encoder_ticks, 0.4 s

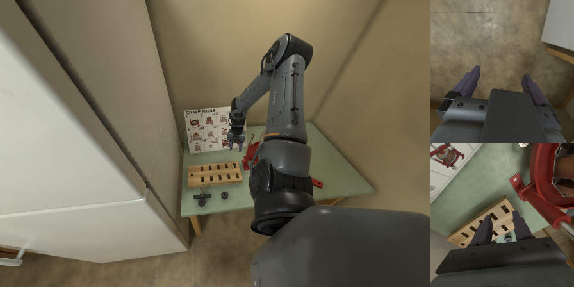R joints 14 126 -82 106 -24 28 9, 90 -660 891, -4 14 -99, -97 22 6, 45. L joints -11 -4 -8 118 -16 -108 23, 350 160 772, 0 0 -100, 0 -100 0, 94. Torso joints 477. Base. Head -85 46. Camera 166 -80 1531, 5 -69 -72, -100 -8 0
2206,3477,1116,3254,1770,2361,2152,45,1919,2008,1953,3391,1861,818,2312,94,477,0,0,2048,1075,2572

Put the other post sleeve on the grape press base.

2213,3434,1135,3182,1699,2389,2315,45,1920,2008,1953,3391,1861,818,2312,94,477,0,0,2048,1077,2572
